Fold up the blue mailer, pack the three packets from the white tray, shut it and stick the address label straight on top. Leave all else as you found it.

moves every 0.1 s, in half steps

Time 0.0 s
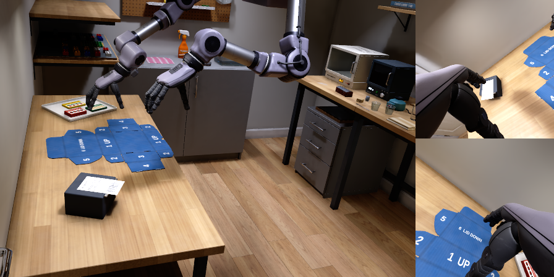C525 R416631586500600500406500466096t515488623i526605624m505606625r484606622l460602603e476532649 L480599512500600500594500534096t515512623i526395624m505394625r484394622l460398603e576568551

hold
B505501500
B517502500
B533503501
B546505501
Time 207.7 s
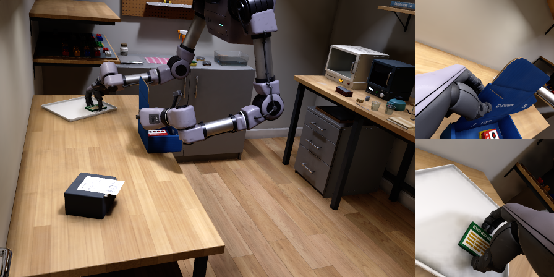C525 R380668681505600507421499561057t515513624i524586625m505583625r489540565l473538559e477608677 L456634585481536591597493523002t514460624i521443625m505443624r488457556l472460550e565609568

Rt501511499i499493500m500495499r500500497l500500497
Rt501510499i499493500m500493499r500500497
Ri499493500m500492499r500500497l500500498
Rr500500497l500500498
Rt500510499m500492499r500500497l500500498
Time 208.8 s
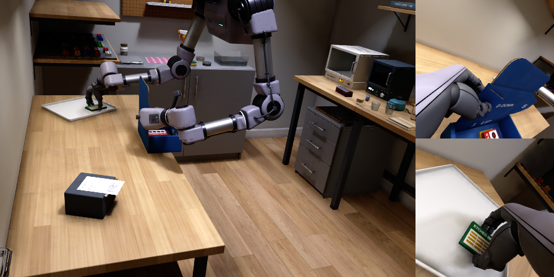C525 R380667681505600507421500561051t515516624i524582626m505581625r488541557l472539552e477609677 L456634585481536591597493523002t514460624i521443625m505443624r488457556l472460550e565609568

R500458500
R500436500r500501499l500501499
R500426500
R500446500
hold
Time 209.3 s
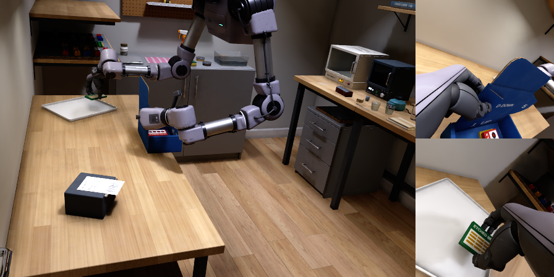C525 R380653681505600507421500561051t515516624i524582626m505581625r488543556l472540551e478609678 L456634585481536591597493523002t514460624i521443625m505443624r488457556l472460550e565609568

hold
hold
R520496494502490518500
R544492491506478538500
R567492489509472542500 Lt502480491i500509496m500513493
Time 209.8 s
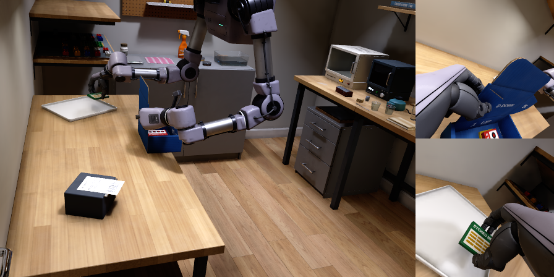C525 R385652680488599510417485553051t515516624i524582626m505581625r488543556l472540551e488611679 L456634585481536591597493523002t514460624i521443625m505443624r488457556l472460550e565609568

R568488487510470540500 Lt502484493i500508497m500511494
R572482485510468535500 Lt502481492i500509497m500512494
R581484486511464531500 Lt503477490i500510496m500513493
R586482485513460528500 Lt503476489i500511496m500514493
R587482483515456524500
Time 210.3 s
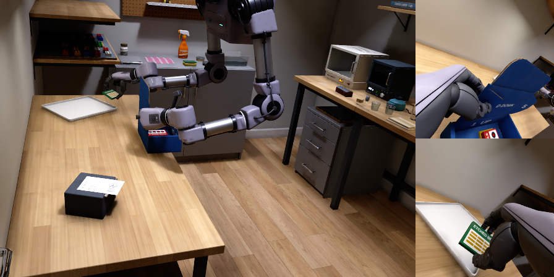C525 R404647677458590512413457523051t515515624i524582626m505581625r488543556l472540551e520611685 L456634585481536591597493523002t514460624i521443625m505443624r488457556l472460550e565609568

R588482479519450519500
R588482479522444517500
R585484479526438512500
R582486480529432510500
R569488478528432509500
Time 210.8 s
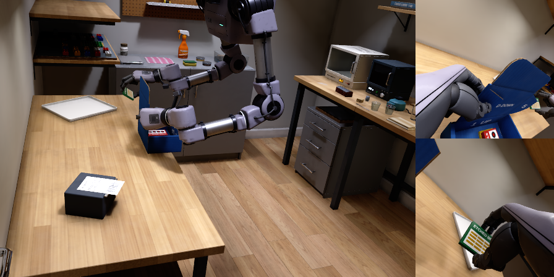C525 R425642671443582505422448466051t515515624i524582626m505581625r488543556l472540551e543600702 L456634585481536591597493523002t514460623i521443625m505443624r488457556l472460550e565609568

R561490480527434506500e498450628
R555492478528434504500e471448639
R554496480531430501500e460450620
R552496474531426501500e457458596
R553496470531424501500e450464580
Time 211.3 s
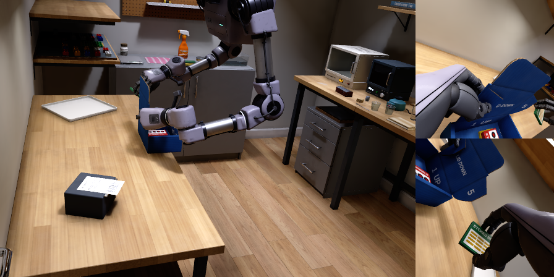C525 R439640664442581491461462416051t515515624i524582626m505581625r488543556l472540551e538588731 L456634585481536591597493523002t514460623i521443625m505443624r488457556l472460550e565609568

R552498465526428500500
R552498457523432498500
R553500448519440496500
R550500442517450497500
R547502440512460493500
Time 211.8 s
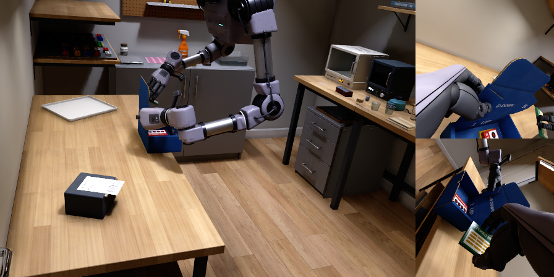C525 R452640651451584478509479403051t515515624i524582626m505581625r488543556l472540551e530588737 L456634585481536591597493523002t514460623i521443625m505443624r488457556l472460550e565609568

R543502437508466491500
R538502434508472488500
R534502429509478487500
R526506427509482482500
R520508422507486478500
